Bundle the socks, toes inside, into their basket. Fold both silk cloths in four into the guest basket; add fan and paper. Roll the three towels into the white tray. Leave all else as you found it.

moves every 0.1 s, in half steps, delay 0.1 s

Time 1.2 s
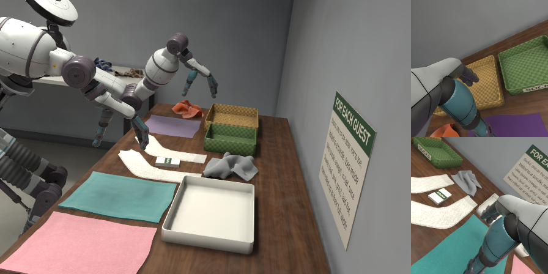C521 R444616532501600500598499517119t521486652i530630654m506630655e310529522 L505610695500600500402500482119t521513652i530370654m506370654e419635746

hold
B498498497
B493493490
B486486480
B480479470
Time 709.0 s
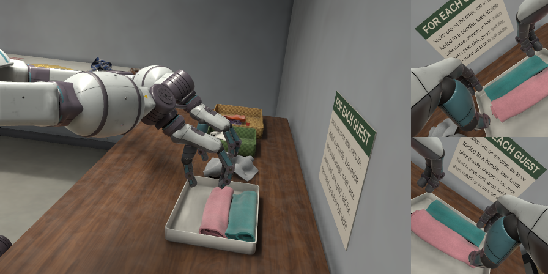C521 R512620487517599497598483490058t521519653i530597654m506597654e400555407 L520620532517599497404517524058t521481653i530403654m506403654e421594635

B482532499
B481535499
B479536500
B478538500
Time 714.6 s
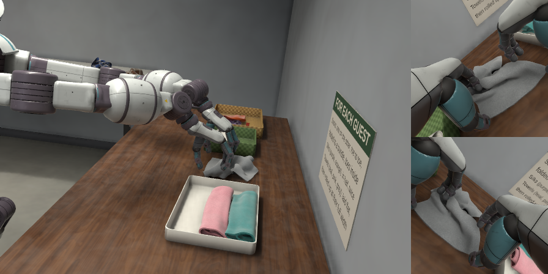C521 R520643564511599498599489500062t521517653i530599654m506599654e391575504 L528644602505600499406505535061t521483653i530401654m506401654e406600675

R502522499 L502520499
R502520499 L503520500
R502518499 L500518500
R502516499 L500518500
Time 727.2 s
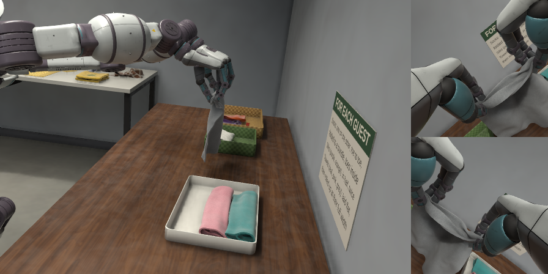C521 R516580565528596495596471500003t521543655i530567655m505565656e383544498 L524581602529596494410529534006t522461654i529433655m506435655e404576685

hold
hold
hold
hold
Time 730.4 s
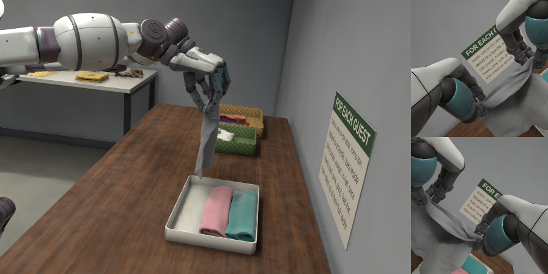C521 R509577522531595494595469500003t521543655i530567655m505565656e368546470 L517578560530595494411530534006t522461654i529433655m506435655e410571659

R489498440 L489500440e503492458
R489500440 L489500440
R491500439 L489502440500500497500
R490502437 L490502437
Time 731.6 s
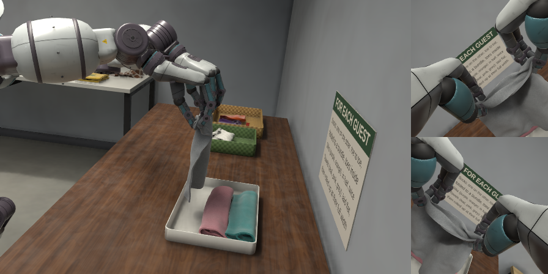C521 R503578483532595495595468500003t521543655i530567655m505565656e353552450 L511579521531595494411532534006t522460654i529433655m506435655e410568626

R496524485 L497526487
R501534502 L501532502
R502534503 L502534506e504514509
R500534500 L501534502e503512510
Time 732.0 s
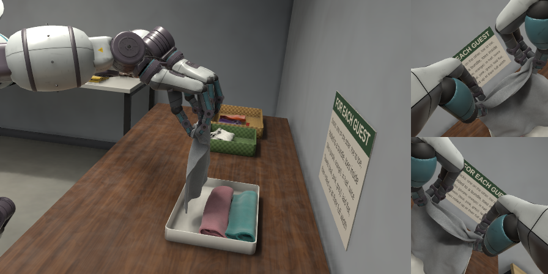C521 R503583482532595495595468500003t521543655i530567655m505565656e352554449 L510584519532595494411532534006t522460654i529433655m506435655e410570625

R499532498e496508495 L499534498
R499532498e498504497 L499532498
R498528501e496508495 L498528501
R485522504e487512487 L486522505
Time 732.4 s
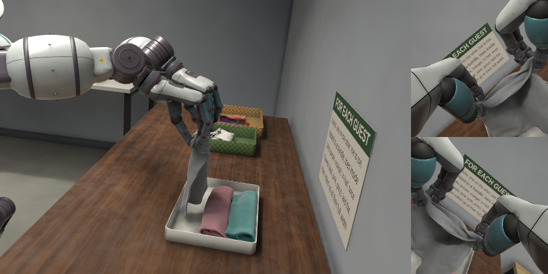C521 R502590481532595495595468500003t521543655i530567655m505565656e352556448 L510591519532595494412532534006t522460654i529433655m506435655e410573627

R472512506499500498500e477504480 L472512506
R462504506 L462504506
R461504505 L460504508500500497500
R464504505 L464506505
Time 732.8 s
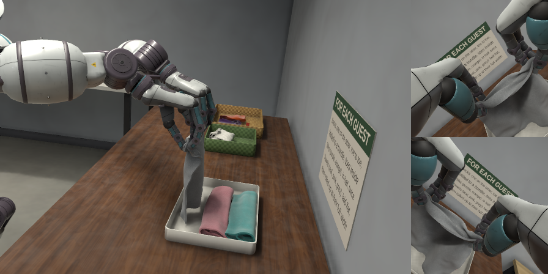C521 R496592483533594494594467500003t521543655i530567655m505565656e347557444 L504593521533594494412533534006t522460654i529433655m506435655e411576633

R465506507502500499500 L466506506
R465506507 L466506506
R464506505 L462506506500500500500
R459508506e471498482 L458510507
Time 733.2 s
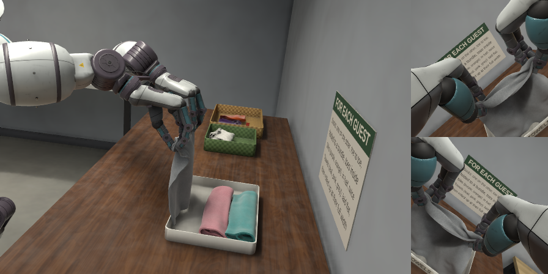C521 R489593484534594494594466500003t521543655i530567655m505565656e341559439 L496594522534594494412534534006t522460654i529433655m506435655e411578638

R456514508 L456516508e501508527
R456518508 L456520508e501506524
R456520508 L456516508
R455522507 L455520507
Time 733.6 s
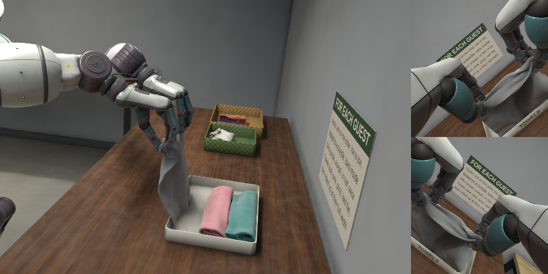C521 R480597486534594494594466500003t521543655i530567655m505565656e334559435 L487598524534594494412534534006t522460654i529433655m506435655e411580644

R455520507 L456518506
R455520507 L456518508
R458518507 L458518507
R472510506 L474512505e500502510
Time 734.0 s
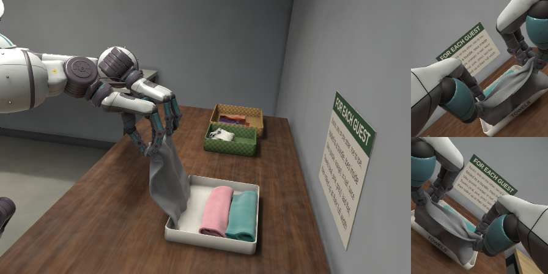C521 R471601487534594494594466500003t521543655i530567655m505565656e328562431 L478602525534594494412534534006t522460654i529433655m506435655e411583648

L490506503e499496506
L500500500
hold
hold
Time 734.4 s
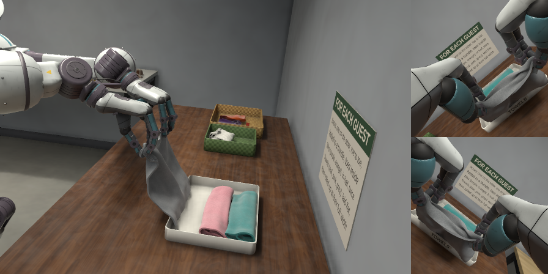C521 R469601487533594494594467500003t521543655i530567655m505565656e327563431 L477602525534594494412534534006t522460654i529433655m506435655e411583649

hold
L500498500
hold
hold
hold
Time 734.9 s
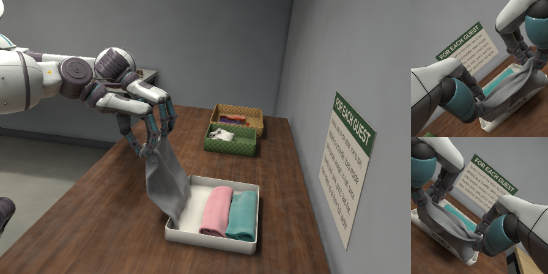C521 R469601487533594494594467500003t521543655i530567655m505565656e327562431 L477602525533594494412533534006t522460654i529433655m506435655e411583649

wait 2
R500500500
R498502501 L498500501
R484516502 L482514503
R466532506 L466532506
R455542507e471514485 L455542507
R453542508 L455542507
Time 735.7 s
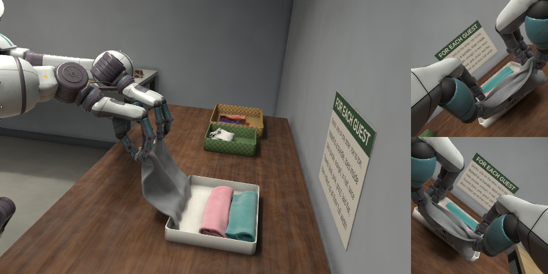C521 R465605488533594494594467500003t521543655i530567655m505565656e325564430 L473606526534594494412534534006t522460654i529433655m506435655e411585650

R453542508 L453542508e498518517
R455542507 L456542508e498514517
R453544508 L456542508
R453544508 L453546508
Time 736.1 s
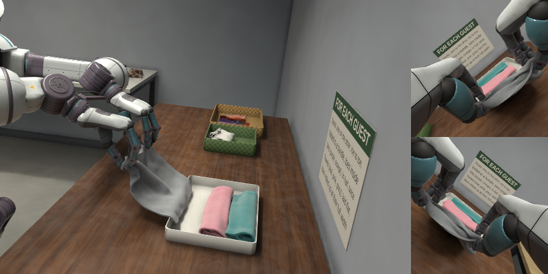C521 R456614490534594494594466500003t521543655i530567655m505565656e319567426 L463615528534594494412534534006t522460654i529433655m506435655e411589654

R456542508 L453542508
R455542507 L455540507
R456540508e471514489 L458540507501500502500
R459538509500500503500e480508493 L460540508502500503500
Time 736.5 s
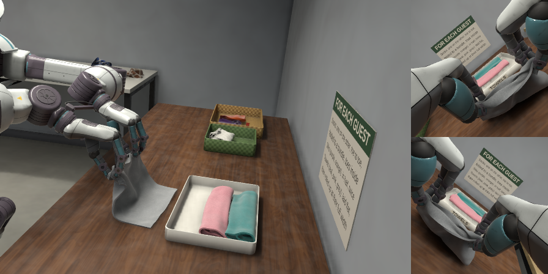C521 R445624492534594494594466500003t521543655i530567655m505565656e311573423 L453624530533594494412534534006t522460654i529433655m506435655e410596657

R463536508501498504500e480508493 L462536506501500504500e496516505
R462536506501500504500e480512493 L460538508501500504500e496516505
R461536505501500504500e478512494 L462536506501500504500e496516505
R460536508501500504500e481512495 L462538506501500504500e496518505
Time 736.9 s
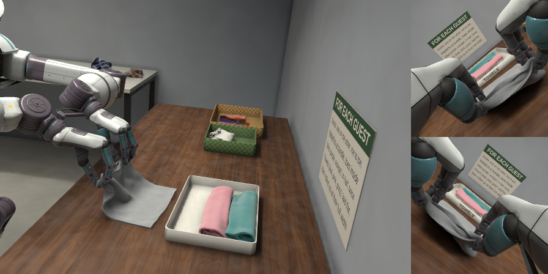C521 R437631493531595494595469500003t521543655i530567655m505565656e307575422 L445632531531595494411531534006t522460654i529433655m506435655e409600659

R462538506501500504500e481514495 L462536506501500504500
R462538506501500504500e481510495 L462536506501500504500
R466532506500500507500 L465532507502500506500
R469526506502500509500 L469528506503500508500
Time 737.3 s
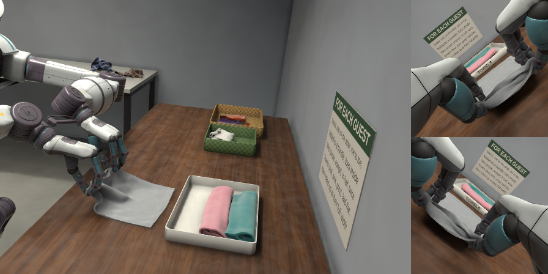C521 R429638495528596495596472500003t521543655i530567655m505565656e303577421 L437639532528596494410528534006t522460654i529433655m506435655e408604660

R472524506503500510500m501492496 L474524505503500510500
R472524503503500510500 L474524505503500510500
R472524503501500512500 L474524505501500512500
R474524505501500512500 L474522505503500510500
